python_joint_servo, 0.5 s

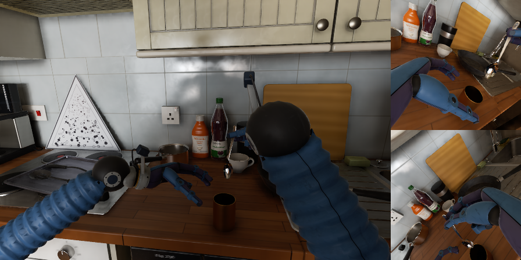R joints 40 29 -17 127 16 -88 117, 753 -214 1160, 72 62 -32, 58 -79 -20, 0, tips 15 34 144, 24 48 142, 7 48 142, -9 36 58. L joints 48 22 -45 104 55 -47 72, 733 -132 1012, -13 -91 -40, -99 14 0, 91, tips 15 12 144, 24 -94 142, 6 -94 142, -9 -31 71. Torso joints 367. Camera 219 -199 1321, 95 15 -27, 15 -99 -2
right.servo_j([0.699, 0.509, -0.288, 2.209, 0.281, -1.528, 2.041])
right.gripper.move(0.000)
right.move_thumb(0.015, 0.034, 0.144)
right.move_index(0.024, 0.048, 0.142)
right.move_middle(0.007, 0.048, 0.142)
right.move_ring(-0.009, 0.036, 0.058)
left.servo_j([0.834, 0.386, -0.779, 1.822, 0.967, -0.826, 1.251])
left.gripper.move(0.091)
left.move_thumb(0.015, 0.012, 0.144)
left.move_index(0.024, -0.094, 0.142)
left.move_middle(0.006, -0.094, 0.142)
left.move_ring(-0.009, -0.031, 0.071)
torso.move(0.367)

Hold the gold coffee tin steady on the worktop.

right.servo_j([0.701, 0.507, -0.291, 2.209, 0.279, -1.531, 2.042])
right.move_thumb(0.016, 0.044, 0.143)
right.move_index(0.023, 0.044, 0.140)
right.move_middle(0.006, 0.043, 0.140)
left.servo_j([0.833, 0.388, -0.778, 1.823, 0.968, -0.826, 1.251])
left.move_ring(-0.009, -0.031, 0.070)
